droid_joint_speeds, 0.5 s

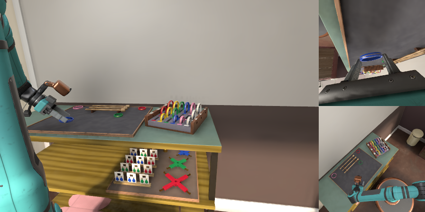R joints -26 -9 130 -45 79 122, 491 41 56, 13 -71 -70, 98 19 0, 61. Camera -340 -292 314, 95 -13 -27, -14 -99 -3

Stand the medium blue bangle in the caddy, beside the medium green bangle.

[0.69, -0.11, -0.08, 0.36, -0.22, -0.52, 0.47]
